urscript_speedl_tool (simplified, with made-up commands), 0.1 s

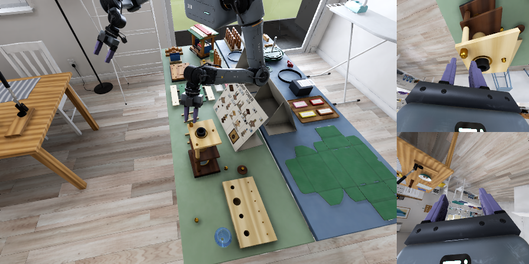R -548 507 954, -56 71 -43, 79 29 -54, 74. L -59 644 595, -11 91 -41, 96 0 -27, 32. Base. Camera 974, -3 78 62, 100 3 0

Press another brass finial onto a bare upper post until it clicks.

right: speedl(in_tool([0.000, 0.000, 0.000, 0.00, 0.00, 0.00]), a=5)
right: rq_move(55)
left: speedl(in_tool([0.000, 0.000, 0.000, 0.00, 0.00, 0.00]), a=5)
left: rq_move(169)
set_base([-0.039, 0.028, 0.00])
